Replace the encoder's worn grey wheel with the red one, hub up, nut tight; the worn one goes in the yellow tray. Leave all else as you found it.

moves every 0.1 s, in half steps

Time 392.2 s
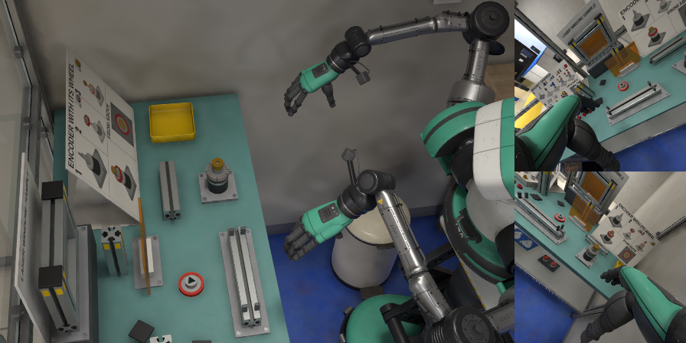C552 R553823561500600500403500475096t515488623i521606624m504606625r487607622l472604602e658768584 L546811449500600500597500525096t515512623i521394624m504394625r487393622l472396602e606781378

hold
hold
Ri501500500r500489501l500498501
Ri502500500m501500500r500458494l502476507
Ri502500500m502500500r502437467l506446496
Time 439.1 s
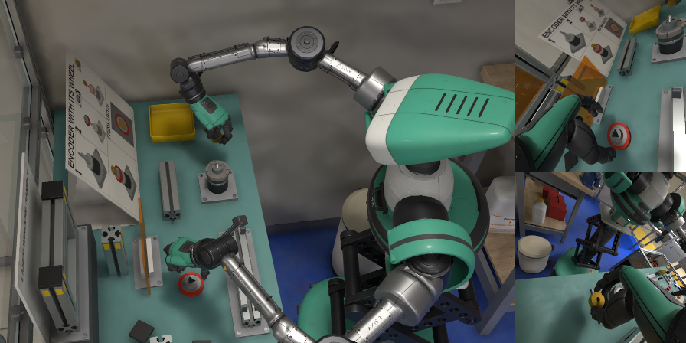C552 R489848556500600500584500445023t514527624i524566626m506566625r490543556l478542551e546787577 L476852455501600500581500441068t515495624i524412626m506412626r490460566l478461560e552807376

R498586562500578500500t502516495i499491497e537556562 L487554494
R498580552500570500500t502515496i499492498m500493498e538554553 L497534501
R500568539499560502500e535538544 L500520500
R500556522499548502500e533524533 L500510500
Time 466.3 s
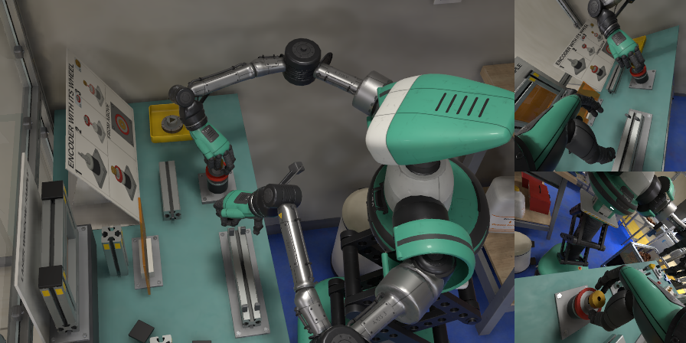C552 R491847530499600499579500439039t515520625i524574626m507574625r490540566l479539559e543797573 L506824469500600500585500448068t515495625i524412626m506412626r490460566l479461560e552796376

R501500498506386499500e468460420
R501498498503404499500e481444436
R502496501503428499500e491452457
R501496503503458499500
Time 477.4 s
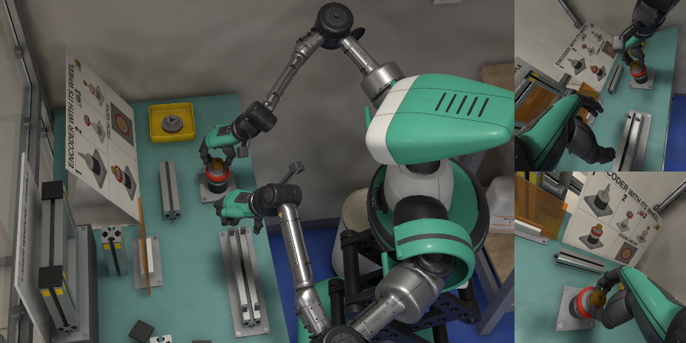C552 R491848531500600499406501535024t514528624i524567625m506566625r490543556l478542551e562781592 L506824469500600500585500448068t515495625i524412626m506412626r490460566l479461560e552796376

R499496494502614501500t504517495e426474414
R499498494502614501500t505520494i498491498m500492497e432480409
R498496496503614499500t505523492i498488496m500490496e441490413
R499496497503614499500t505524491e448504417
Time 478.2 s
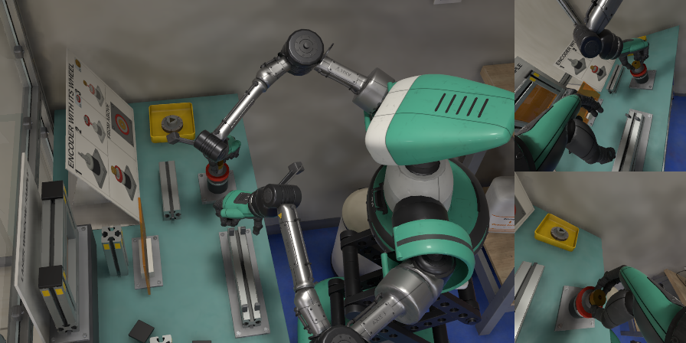C552 R491848530500600500527500596023t516529624i524568625m505566625r490543556l478542551e542777562 L506824469500600500585500448068t515495625i524412626m506412626r490460566l479461560e552796376

R500496500500518500500t503525491i498486496
Rt503522492i498487496m500490496
R502496501500500500500t503519494i498489497m500492497
Rt502517494i498490497m501493497
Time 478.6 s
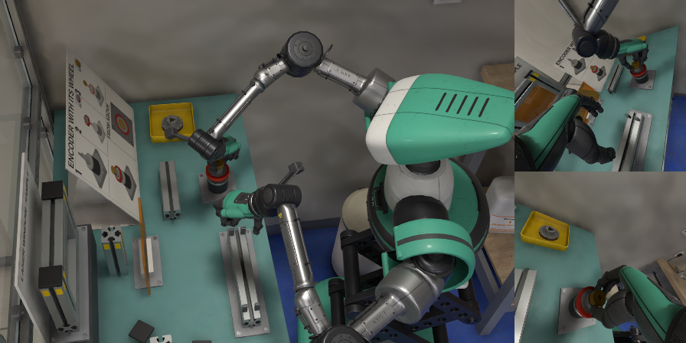C552 R491848530500600500540500592023t516528624i524568625m505565625r490543556l478542551e541777560 L506824469500600500585500448068t515495625i524412626m506412626r490460566l479461560e552796376

Rt502516496i498491498m501494498
R500496500500498500500t501508498i499496499m500497499
R500496500500496500500t500501500i501500500m499500500
R500498500500488500500t500499500i500501500m499501500
R500498500500478500500i500501500m500502500
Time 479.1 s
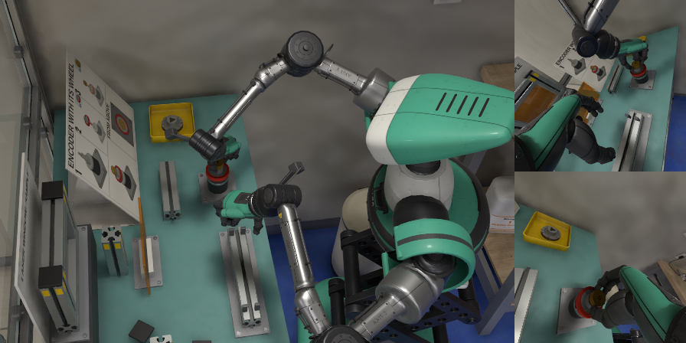C552 R491848530500600500537500593026t516527624i524569625m505566625r490543556l478542551e541777561 L506824469500600500585500448068t515495625i524412626m506412626r490460566l479461560e552796376

R500498500500452500500t500499500i500502500m500502500
R502500501500418500500t500497500i500503500m500503500e524478536
R502500501500394500500t500493500i500505500m501505500r500498503l500499501
R502500501500386500500t500495500i500503500r500498506l501498505e545478565
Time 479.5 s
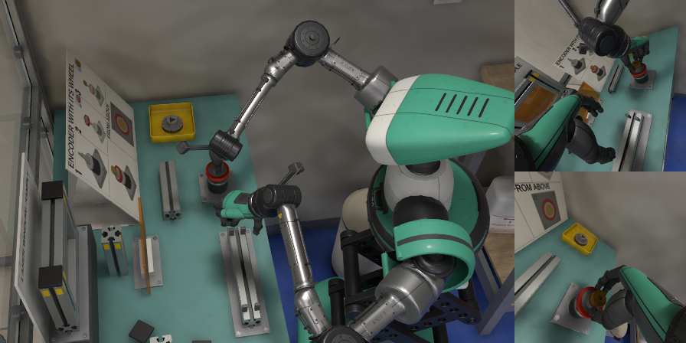C552 R491848530500600500483500599034t516523624i524573625m505571625r490542556l478542551e546773568 L506824469500600500585500448068t515495625i524412626m506412626r490460566l479461560e552796376

R500498500502386501500i499500500r500498506l500498504
R502498501502386501500i500499500r500500503l501498504e559498580
R501500498500386500500r500500502l501498503e564528593
R500500500498386499500r500500502
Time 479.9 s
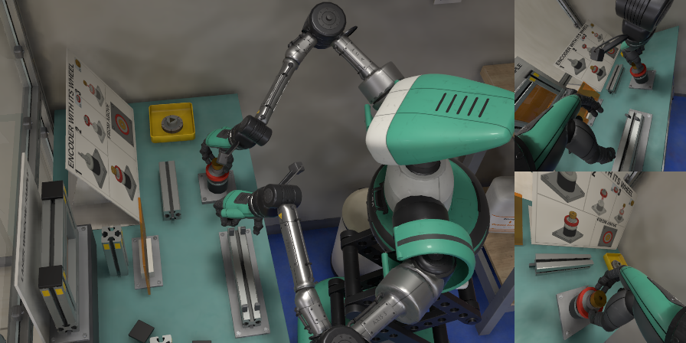C552 R491848530500600500415500553038t515520624i524573625m506573625r490540562l479539557e558773585 L506824469500600500585500448068t515495625i524412626m506412626r490460566l479461560e552796376

R501500503498390499500r500500502l500500502
R501500503499394502500r500500502
R500500500499400502500r500500502e551530545
R499500502498410499500l500501501
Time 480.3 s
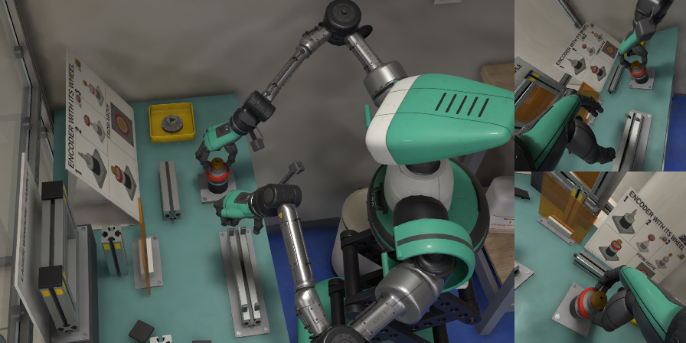C552 R491848530500600501401500486038t515520624i524573625m506573625r490540565l479538558e570782598 L506824469500600500585500448068t515495625i524412626m506412626r490460566l479461560e552796376

R497500501498416499500r500500501
R497500501497418501500e504538512
R496500502497420501500e491552506 Le500500500
R498500503497420498500e478558497
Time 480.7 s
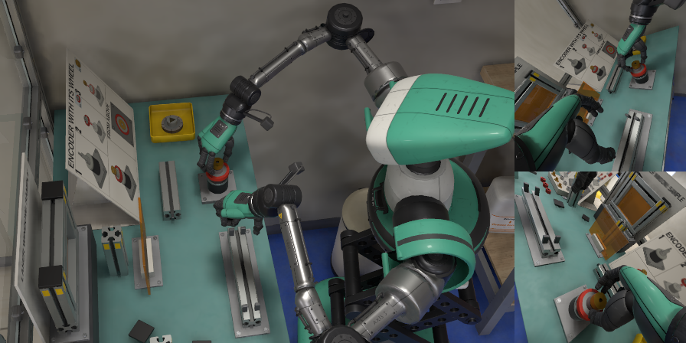C552 R491848530499600501428500431038t515520624i524573625m506573625r490540566l478539559e571789601 L506824469500600500585500448068t515495625i524412626m506412626r490460566l479461560e552796376

R499502502499408497500
R500500500498394499500
R499498497498388499500
R499500497499386497500
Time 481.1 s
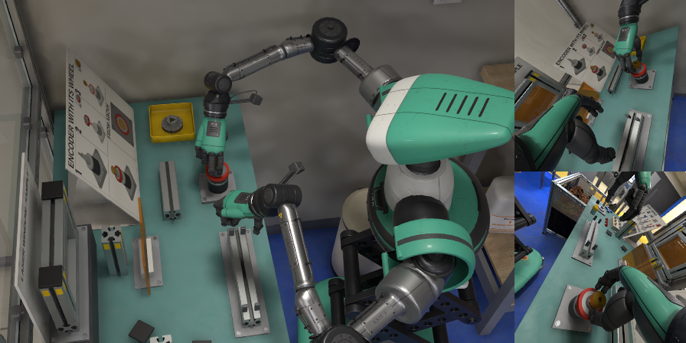C552 R491848531499600500499500400038t515520624i524573625m506573625r490540566l478539559e560796594 L506824469500600500585500448068t515495625i524412626m506412626r490460566l479461560e552796376

R498500499501384498500
R498500499501384498500e423500410
R501500498501386498500
R501498498503386499500e442490408
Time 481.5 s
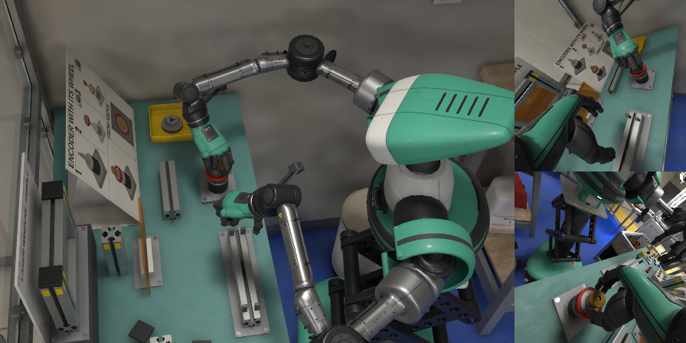C552 R491848531499600499574500433038t515520624i524573625m506573625r490540566l478539559e545797577 L506824469500600500585500448068t515495625i524412626m506412626r490460566l479461560e552796376

R500500500503386499500
R500498500503386499500e467462421
R500498500504404498500e481446436
R499496502504430501500e491452457
